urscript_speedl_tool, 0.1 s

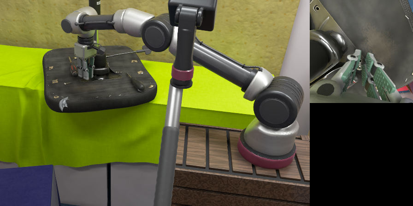R -251 721 1360, -4 100 3, -56 0 -83, 14. Camera 830, 3 53 85, 100 -6 0

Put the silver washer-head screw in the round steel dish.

speedl(in_tool([0.025, -0.007, -0.041, 0.00, 0.00, 0.00]), a=5)
rq_move(254)
